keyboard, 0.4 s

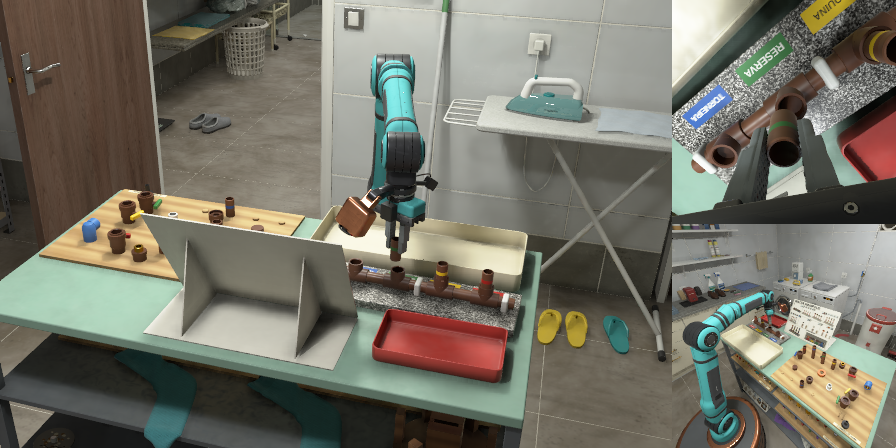R 148 817 1495, -1 100 1, 72 1 -69, 24. Base. Camera 1811, 1 46 89, 100 -2 0

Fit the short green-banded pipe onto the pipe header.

> d1 f1 x24
